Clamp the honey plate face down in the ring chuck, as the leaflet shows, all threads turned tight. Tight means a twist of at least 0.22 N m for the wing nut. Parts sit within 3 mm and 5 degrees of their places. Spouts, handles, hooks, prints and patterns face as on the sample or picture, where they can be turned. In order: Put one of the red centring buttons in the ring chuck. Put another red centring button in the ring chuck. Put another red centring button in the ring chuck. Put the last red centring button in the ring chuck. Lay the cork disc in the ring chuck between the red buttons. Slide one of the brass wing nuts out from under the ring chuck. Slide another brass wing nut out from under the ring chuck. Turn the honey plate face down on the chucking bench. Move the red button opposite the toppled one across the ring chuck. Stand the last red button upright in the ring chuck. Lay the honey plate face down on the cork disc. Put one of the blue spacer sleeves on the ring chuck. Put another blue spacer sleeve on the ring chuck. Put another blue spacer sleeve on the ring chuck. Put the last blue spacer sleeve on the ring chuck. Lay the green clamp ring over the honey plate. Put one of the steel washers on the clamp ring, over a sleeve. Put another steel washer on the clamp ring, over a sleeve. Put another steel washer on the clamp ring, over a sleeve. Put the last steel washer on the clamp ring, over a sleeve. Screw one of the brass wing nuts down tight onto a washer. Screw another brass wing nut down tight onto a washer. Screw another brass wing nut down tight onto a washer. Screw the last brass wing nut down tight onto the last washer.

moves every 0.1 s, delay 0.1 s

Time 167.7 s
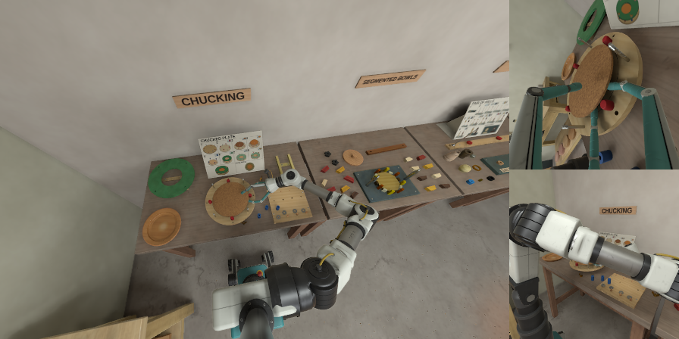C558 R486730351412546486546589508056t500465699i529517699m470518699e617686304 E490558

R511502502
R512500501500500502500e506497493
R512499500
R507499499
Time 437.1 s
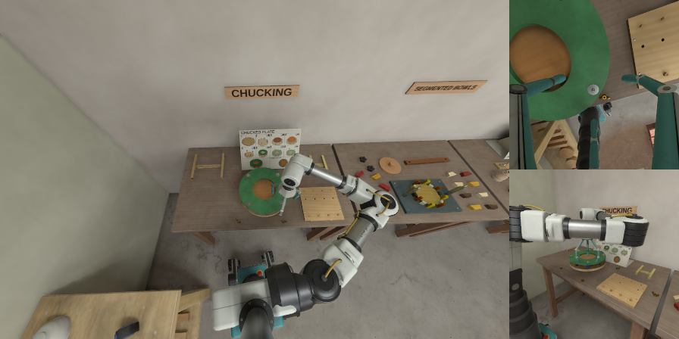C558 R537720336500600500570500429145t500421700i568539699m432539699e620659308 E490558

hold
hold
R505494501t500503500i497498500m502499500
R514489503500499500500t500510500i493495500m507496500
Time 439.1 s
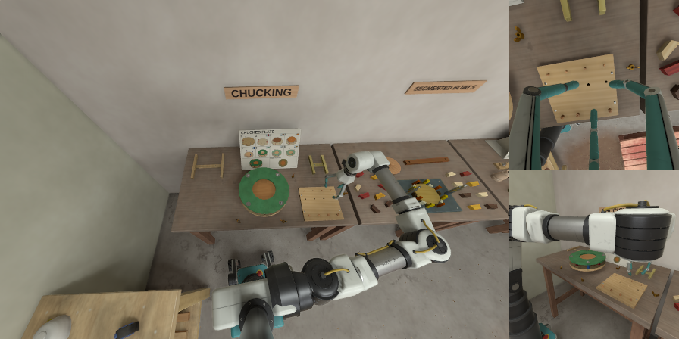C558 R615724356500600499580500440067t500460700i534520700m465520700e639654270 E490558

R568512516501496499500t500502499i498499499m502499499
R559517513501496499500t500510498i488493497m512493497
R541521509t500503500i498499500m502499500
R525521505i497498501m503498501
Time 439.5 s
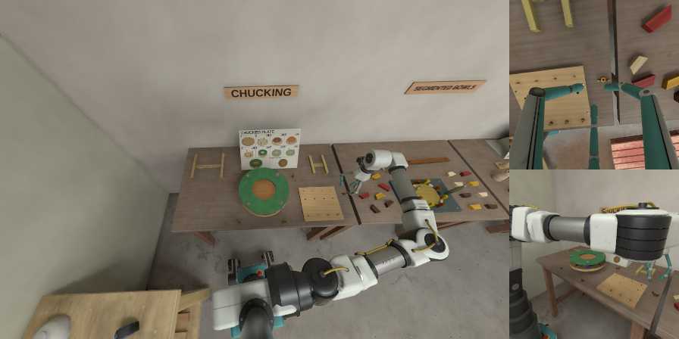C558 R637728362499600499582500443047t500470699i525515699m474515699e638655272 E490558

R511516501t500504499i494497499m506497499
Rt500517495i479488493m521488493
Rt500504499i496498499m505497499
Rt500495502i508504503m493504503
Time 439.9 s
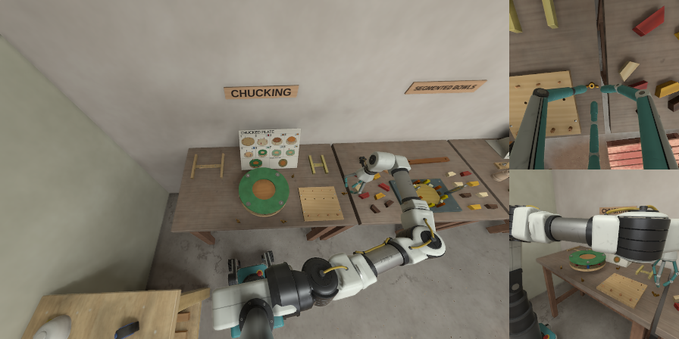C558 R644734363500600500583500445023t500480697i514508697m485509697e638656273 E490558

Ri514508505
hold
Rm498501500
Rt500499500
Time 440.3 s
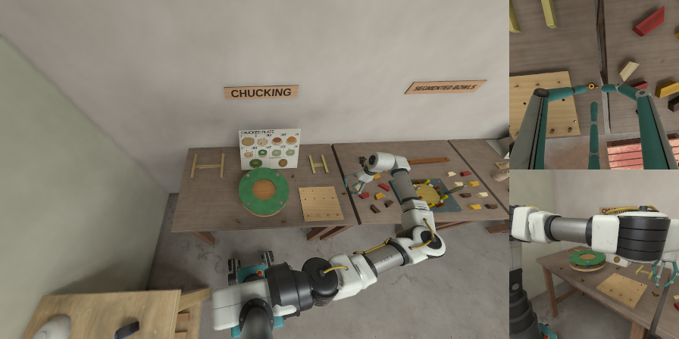C558 R644734363500600500583500444037t500475699i522512700m478512700e638656273 E490558

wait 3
R497506498
R495515497
R494525496
R494530496
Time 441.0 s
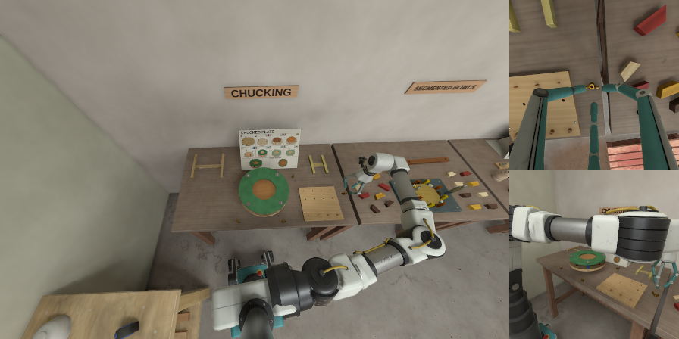C558 R644736363500600500583500444038t500474699i522512700m478512699e638656273 E490558

R495531497
R496528498
R497525498
R498520498
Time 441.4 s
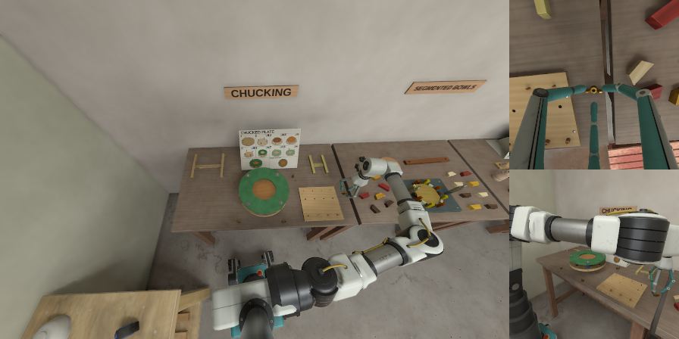C558 R642746363500600500583500445038t500474699i522512700m478512699e638657274 E490558

R499513498
hold
hold
R499500499t500502500i497499500m502499500
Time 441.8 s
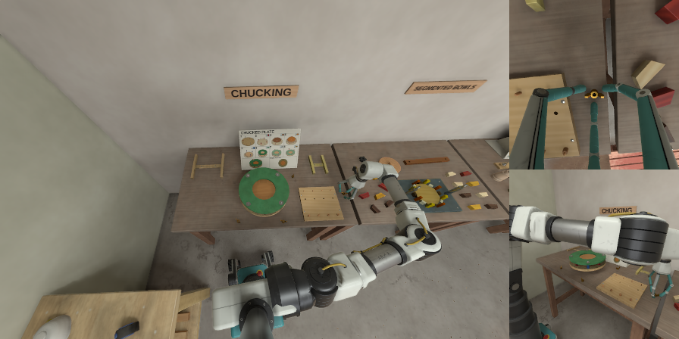C558 R642751362500600500583500444038t500474699i522512700m478513699e637658274 E490558

Rt500508500i492496500m507496500
Rt500512500i489494500m510494500
Rt500511500i490494500m510494500
Rt500504499i495497499m505497499
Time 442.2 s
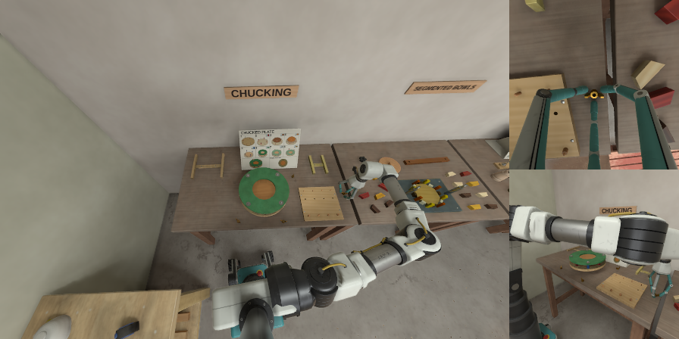C558 R642751363500600500583500444024t500482699i516509700m484509699e638658275 E490558

Rt500509496i487492495m512493495
Rt500515494i480489491m520489491
Rt500515495i480489492m520489492
Rm520489492
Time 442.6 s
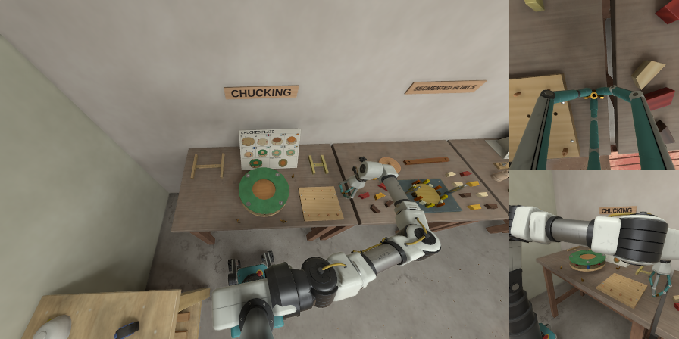C558 R642752363500600500583500445011t500488698i510505698m489506698e637658275 E490558

hold
hold
R499488498
R497478499500499500500
R485469501500493500500
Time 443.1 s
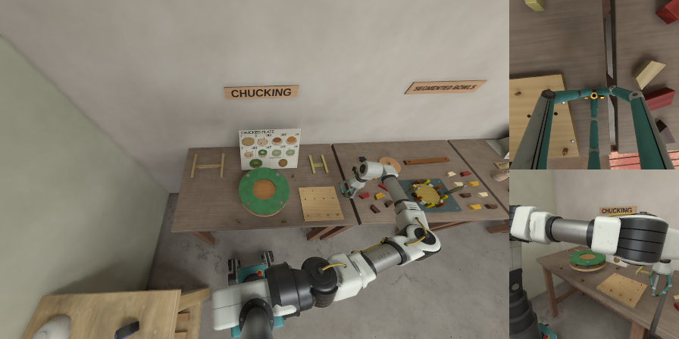C558 R642751362500600500583500445010t500489698i510505698m489506698e637658274 E490558

R468466504500484500500
R447469506500473500500
R430472509500464500500i480491492
R420475510500459500500
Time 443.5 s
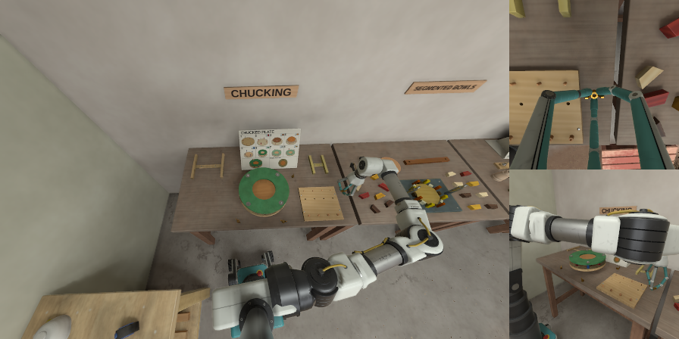C558 R634742364500600500590500456010t500489698i510505699m489506698e637657274 E490558

R415476511500457500500
R414477511499456500500
R414476511500455500500
R414477511500455500500e480506542
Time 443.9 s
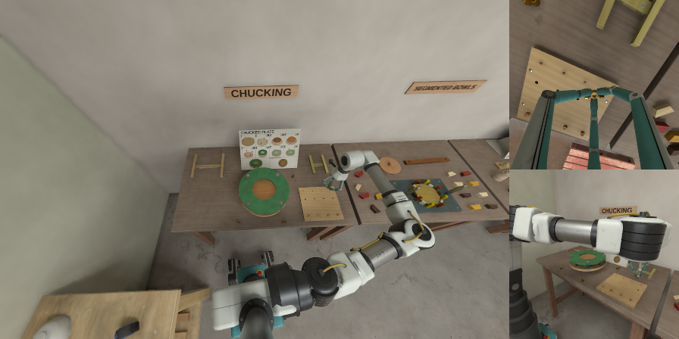C558 R609735367500600500600500500010t500490698i510506699m489506698e635659281 E490558

R414477511500455500500
R414477511500456500500
R414477510499456501500
R414477511500456501500
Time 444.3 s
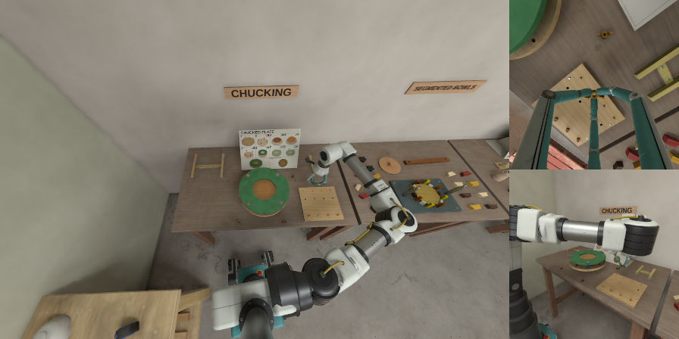C558 R583728371501600500588499547010t500490698i510506699m489506698e628661295 E490558

R414476510500455501500
R414477510500455500500
R414476510500456500500
R414477511500456500500e446494549
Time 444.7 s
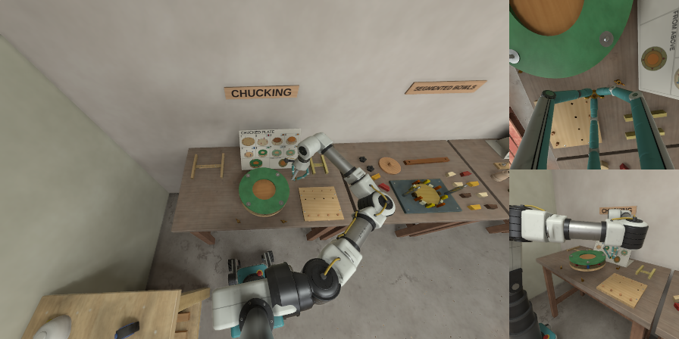C558 R556721375500600500556500583010t500490698i510506699m489506698e616662311 E490558

R415477511500456501500
R415477510500455501500
R415477510501455501500
R414477510501456500500t500512496i479491491m521490491e433483536
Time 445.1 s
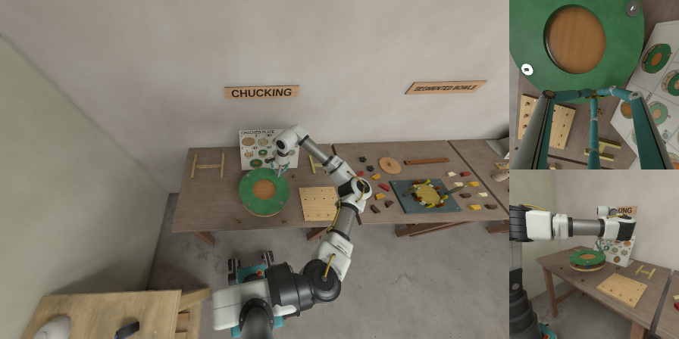C558 R530715378500600499510501599010t500490698i510506699m489506698e599660326 E490558

R415479510501456500500e432476531
R420484510501459500500e435477525
R430492509501463500500e440486519
R449505506501473501500e458498512
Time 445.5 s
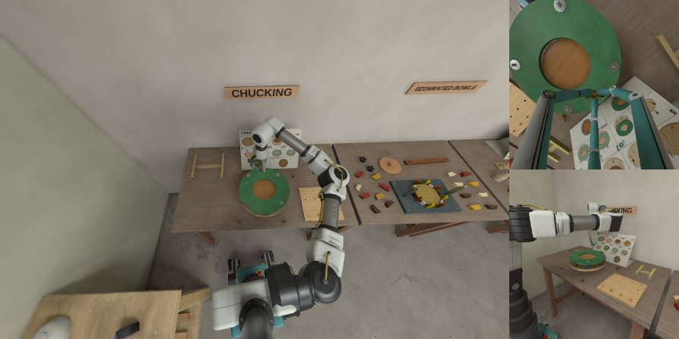C558 R504708382500600499463501593010t500490698i509506698m490507698e578654337 E490558

R469513503501483501500
R486513501
Ri480491491m520488491
R498502498
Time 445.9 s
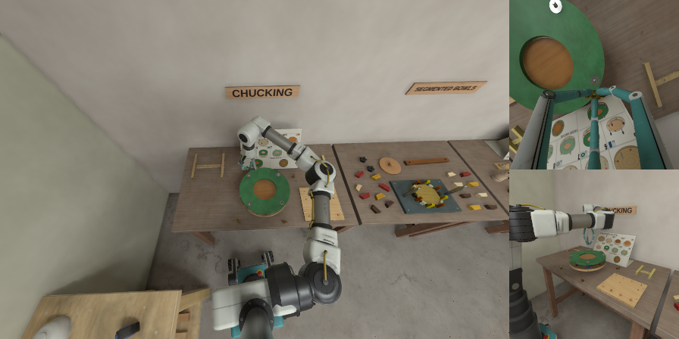C558 R492711384500600500442500581010t500490698i509506698m490507698e568653340 E490558

R498500498500500500500
hold
hold
hold
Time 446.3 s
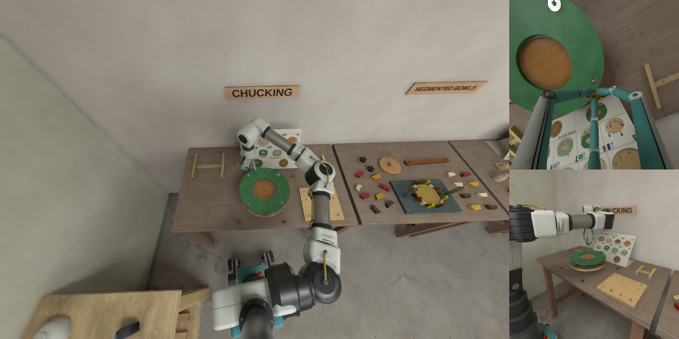C558 R491712384499600500441500581010t500489698i509506698m489507698e567654340 E490558

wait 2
R498505496
R497512493500500499500
R496518490
R496520490
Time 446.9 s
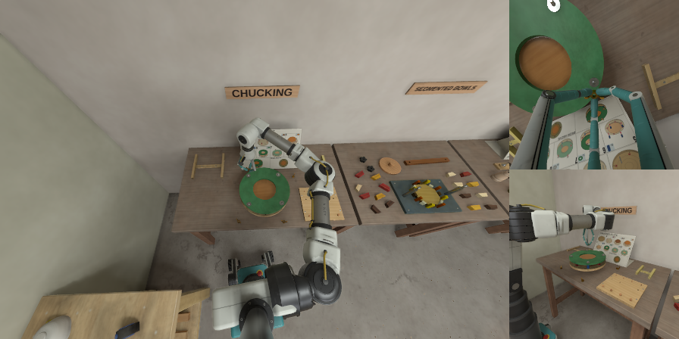C558 R490713383500600500441500581010t500489698i509506698m489507698e567654340 E490558

R496518492t500512496m520487491
R498515495
R499510497
R499505498
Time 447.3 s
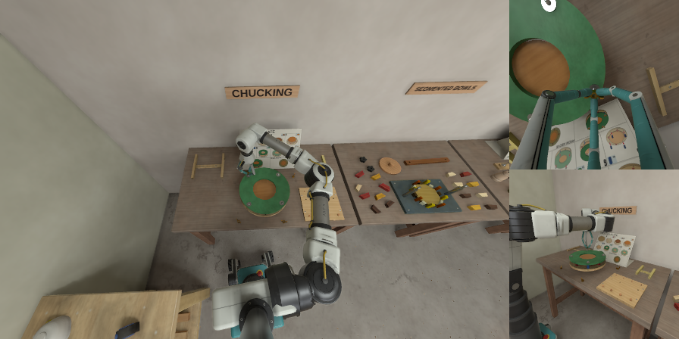C558 R490719381500600500441500581010t500489698i508506698m489506698e567657340 E490558

hold
hold
hold
R499500499
R499502499
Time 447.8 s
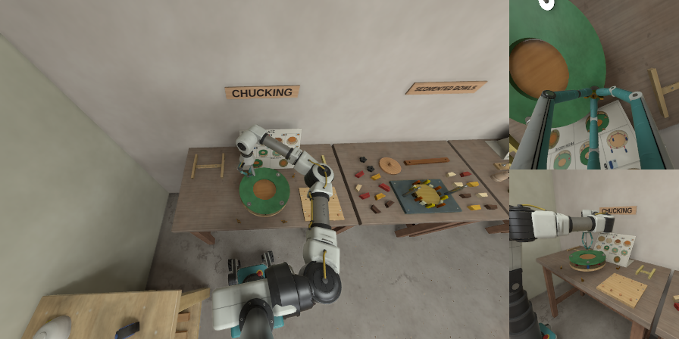C558 R490721381500600500441500581010t500489698i508506698m489506698e568658340 E490558

R499504499i482491492m521489491
R499506498501499500500
R499507498
R499505498
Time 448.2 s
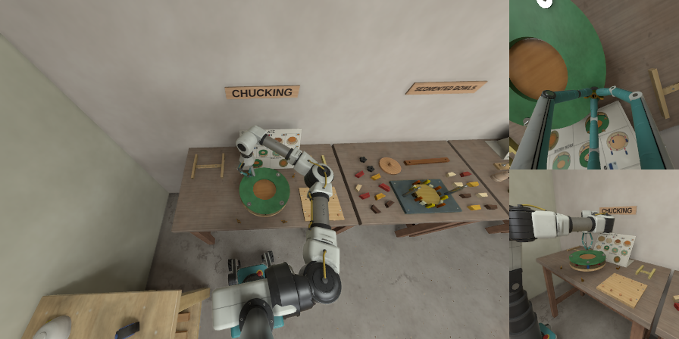C558 R489722381500600500441500581010t500489698i508506698m489506698e568659340 E490558

R499503499
hold
R499499499
hold
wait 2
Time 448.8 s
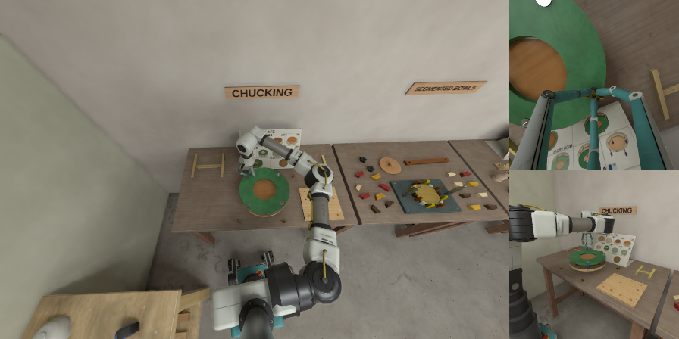C558 R489723381500600500441500581010t500489698i508506698m489506698e568659340 E490558

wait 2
R500499499500504500500t499512496i482490492
R500499499500522500500t499520492i473484486m531483484
R499499499500544500500t499524490i467481482m536480480
R499500499500561500500t499525490m536479480
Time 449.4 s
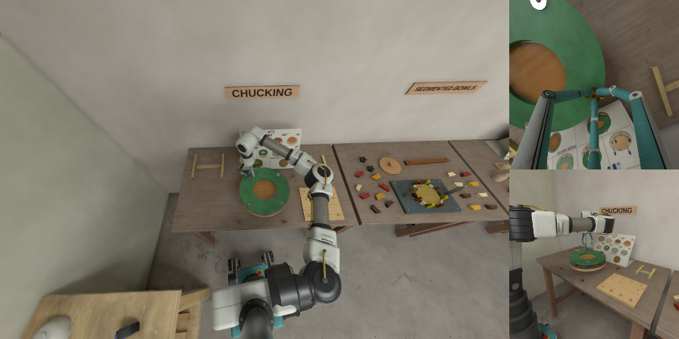C558 R489723381500600500450500586009t500489698i509505698m490507698e568659340 E490558

R499500499500570500500t499525490i465484482m534477481
R499500499500573500500t499525490i464486482m532475481
R499500500500574500500t499524490i464490483m528471481
R499500500500574501500t500523491i465493484m524471483
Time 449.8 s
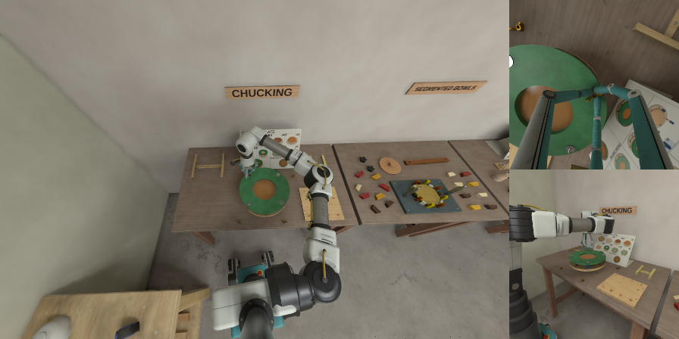C558 R489723381500600500521500598009t500490698i511500698m496511697e567660340 E490558

R499500500500574501500t500522491i466494485m523471484
R499500500500574500500t500521491i466496485m522470484
R499500500500574500500
R500500500500574500500i466497486m521469484
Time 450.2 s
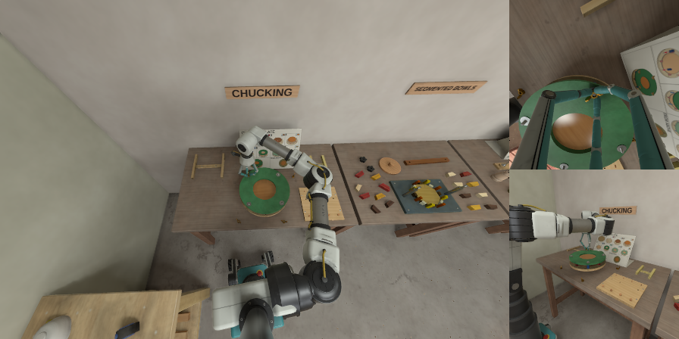C558 R489723381500600500585500553009t500490698i510501698m494510697e567661340 E490558

R500500499500574500500t500522491i466496485m522468483
R500500499500574500500t500524490i464495484m524466481
R500500499500574500500
R500500498500574500500i464493483m528467480
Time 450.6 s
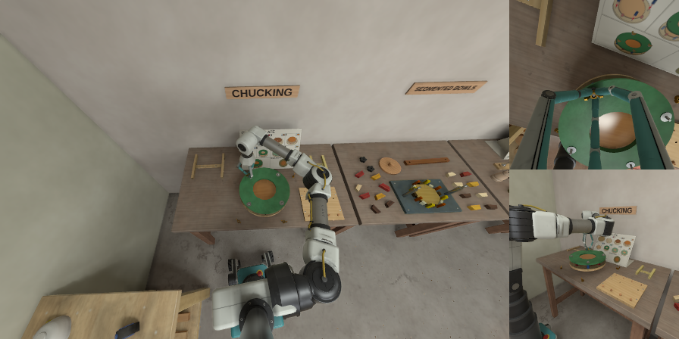C558 R490723382500600500597500476008t500490698i508504698m490508698e567662339 E490558

R500500497500573500500i466490483m531470480
R498500496500573500500i474484485m539479479
R496498492500573500500t500517493i484478489m531501489
R494497492500573500500t500512495i491478491m527504492
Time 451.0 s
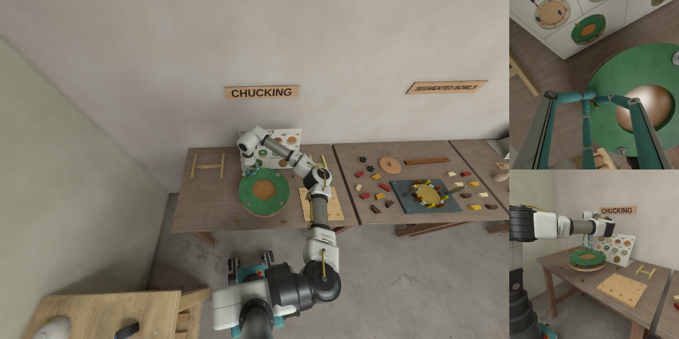C558 R490724382500600500551500414010t500498695i492512694m489486694e566663338 E490558

R492497494500573501500t500506498i497481495m522507496
R491498495500573501500t500503499i501484497m518509497
R491498497500574501500t500501500i501487498m515510498
R491498498500574500500t500499501i500490499m513510499
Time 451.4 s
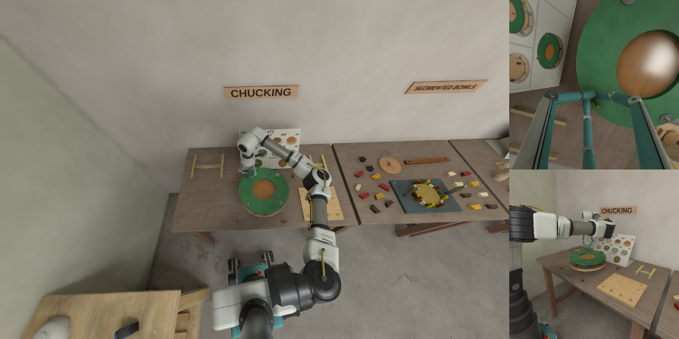C558 R490723381500600500474500403008t500496696i498510696m488489695e566665339 E490558

R493499499500574500500t500502500i494491497m512508499
R495500498500574500500t500509497i484489492m516503496
R497500498500574501500t500511496i480491491m517499494
R497501499500574501500i480494491m516498494
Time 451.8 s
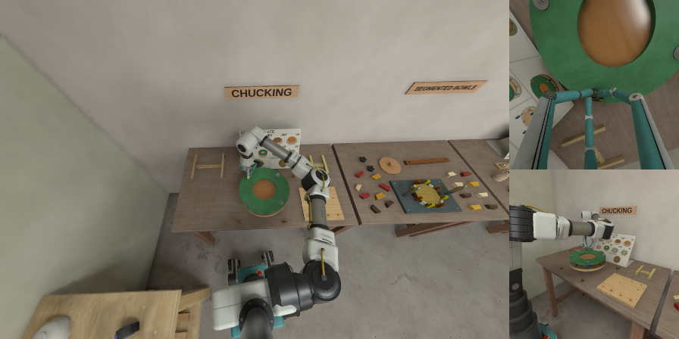C558 R489723381501600500412501452009t500491698i505509698m488493697e565667339 E490558

R496500500500570501500t500507497i486495494m512498496e499512498
R496500502501551500500t500501500i497497499m504500499
R497500503501528500500t500498501i503498501m500501501
R498500503501509500500t500498501i503500501m499502501
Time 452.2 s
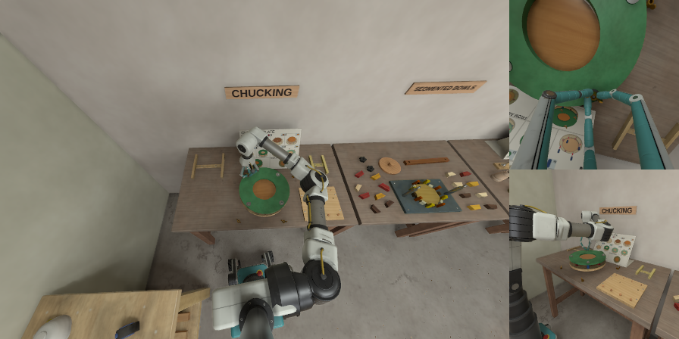C558 R489723381500600500402500518011t500491698i504510698m487492696e565670340 E490558

R499500503500498500500t500498500i502501500m499503500
R500500502500487500500t500498500i502502500m498503500
R500500502500476500500t500494500i506503500m495507501
R500500501501460500500t500485501i514506501m488514502
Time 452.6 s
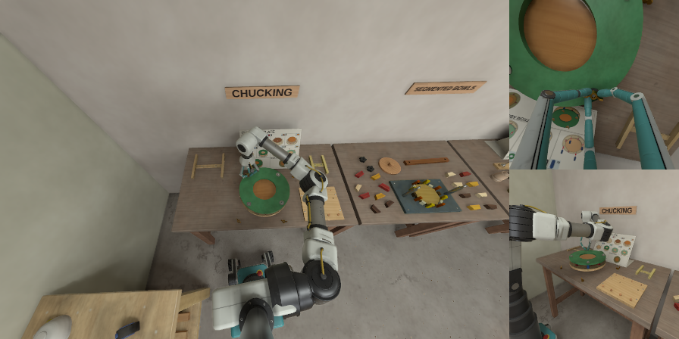C558 R489723381500600500401500516015t500488698i508510698m485494697e565670339 E490558

R500499501501446500500t500478501i520507501m488519502
R500499500501435500500t500479501i513503501m492514502
R499498499500430500500t500493501m498508501
R499498499500429500500t500503500i500499500
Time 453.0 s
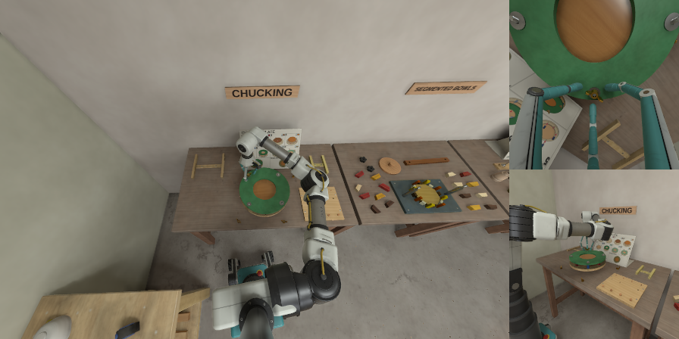C558 R490724381500600500408500461051t500465699i526516699m474513699e566669339 E490558

R499498499500429500500t500506500i499499500
R500499499500429500500t500504500
R500499498500429500500
R499499499500429500500
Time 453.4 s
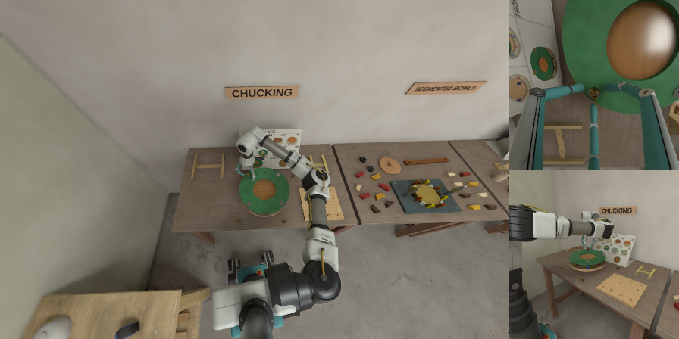C558 R490724381500600500461500408047t500470699i525515699m474514699e567667339 E490558

R499498499501429500500
R499499499501429500500
R499499498501429500500
R499499498500429500500
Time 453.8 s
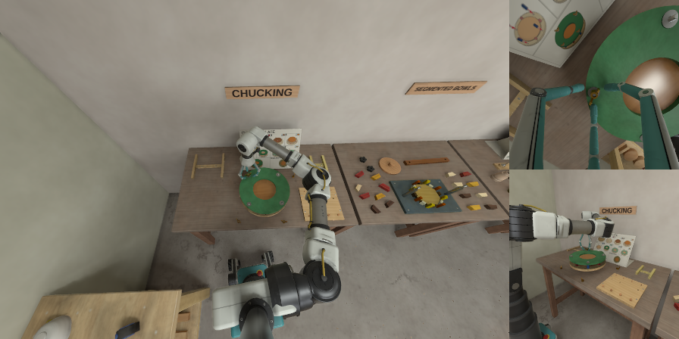C558 R490724381500600500536500407046t500470699i525515699m474514699e567665339 E490558

R499499499500429500500
R499499499500429500500
R499498499500429500500
R499498499501429500500
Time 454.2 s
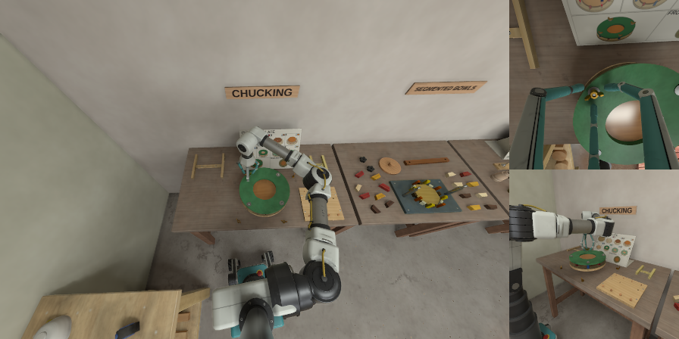C558 R489724381500600500591500458046t500470699i525515699m474514699e567663339 E490558

R499499499501429500500
R500499499501429500500
R500499498500429500500
R499499498500429499500
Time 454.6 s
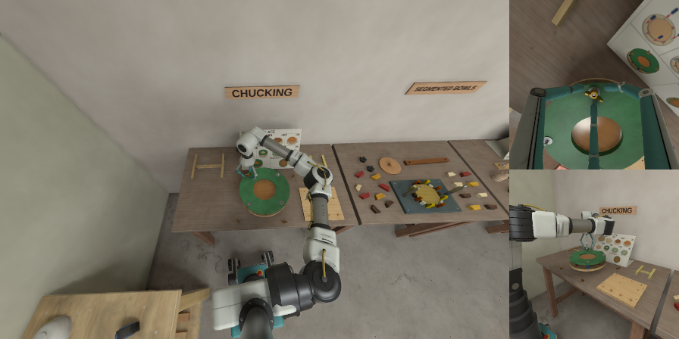C558 R490724381500600500594500533046t500470699i525515699m474514699e568662339 E490558

R499499498500429499500
R499499499500429500500
R499498499500429500500
R499498499500429500500
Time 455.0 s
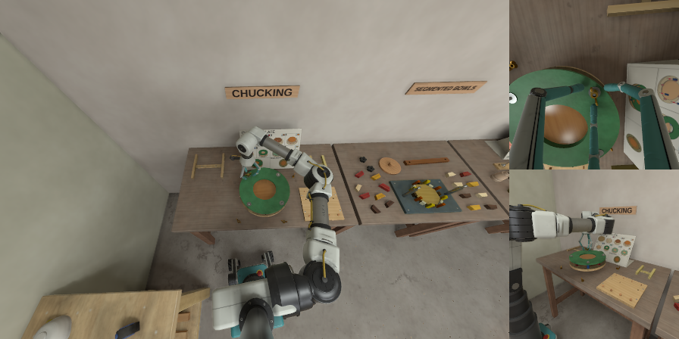C558 R490724381500600500545500590046t500470699i525515699m474514699e568661340 E490558

R499498499500431500500t500502500i498499500m503499500
R499497499500442500500t500508500i493496500m508496500
R500495499500457500500t500512500i490494500m511494500
R500495499500474500500t500512500i490494500m510494500
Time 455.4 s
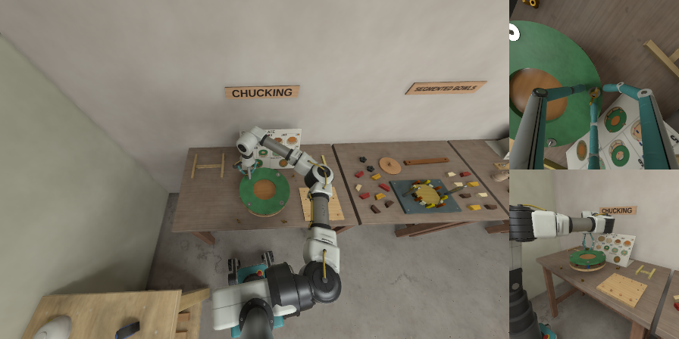C558 R490723381500600500476500597036t500476699i521513699m479512700e568660340 E490558

Rt500511500i491494500m509495500
Rt500507498i491495497m509495497
Rt500517494i478487491m522487491
R499498498t500523490i471482485m529483485
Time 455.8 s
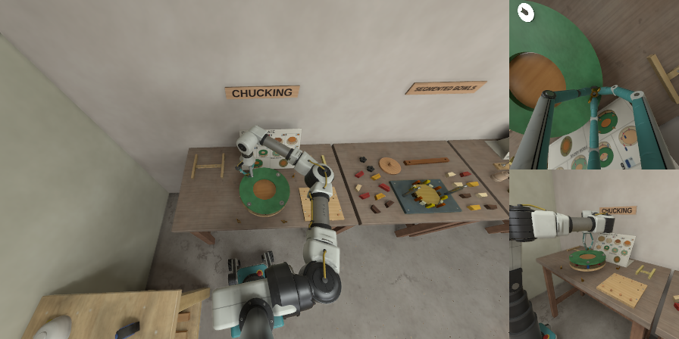C558 R490723381500600500460500592013t500487699i511508699m490506699e568659340 E490558

Rt500526489i470480485m532482484
Rt500526488i470479483m532481482
Rt500522490i471481483
R499501498500512500500t500521491i472482485m529483484
